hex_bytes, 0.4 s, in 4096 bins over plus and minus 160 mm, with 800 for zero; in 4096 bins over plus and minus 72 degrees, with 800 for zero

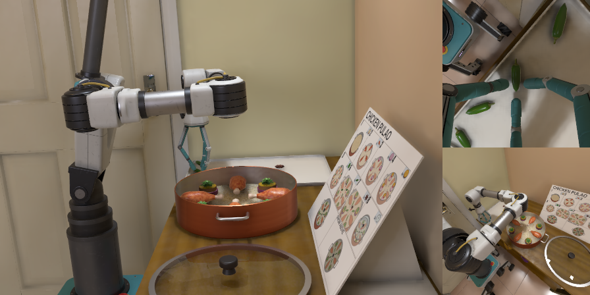R -108 519 1748, 0 100 0, 99 0 13, 25, tips 0 -18 200, 16 9 200, -16 9 199. Base. Camera 549, -2 25 97, 100 7 0

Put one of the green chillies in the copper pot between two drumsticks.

8038068628007FE7FADB6800800800800800800800800800800800800
